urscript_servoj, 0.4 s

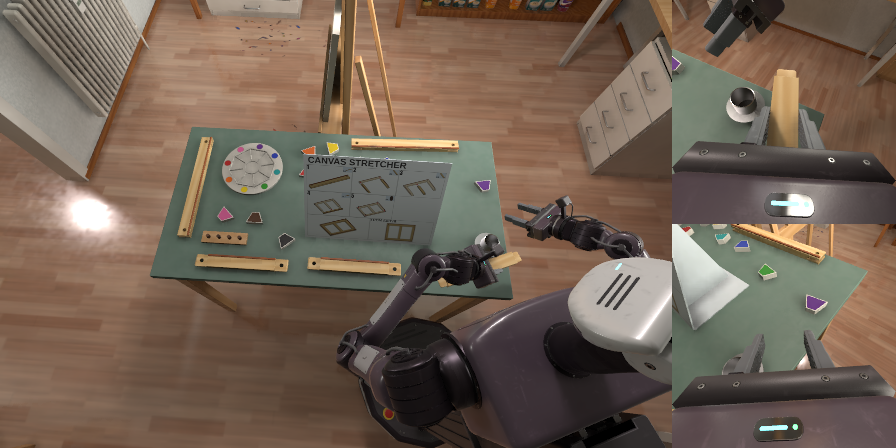R joints -53 37 38 133 -42 -13 -130, 392 -326 119, 74 27 -62, 34 -94 0, 51. L joints 15 14 -53 117 -61 -39 -139, 266 -181 120, 0 -79 -62, -100 1 -1, 35. Torso joints 759. Base. Camera 132 348 1089, 38 -13 -92, -32 -95 0
servoj([-0.9193, 0.6475, 0.6638, 2.3251, -0.7249, -0.2270, -2.2613]) # right
rq_move(136) # right
servoj([0.2620, 0.2405, -0.9189, 2.0471, -1.0670, -0.6829, -2.4240]) # left
rq_move(174) # left
set_torso([0.759])
set_base([0.000, 0.000, 0.0000])

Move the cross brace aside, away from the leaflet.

servoj([-0.9199, 0.6470, 0.6647, 2.3259, -0.7254, -0.2269, -2.2606]) # right
servoj([0.3119, 0.2239, -0.9825, 1.8954, -1.1688, -0.4897, -2.5967]) # left
rq_move(252) # left
set_base([0.000, 0.000, -0.0003])
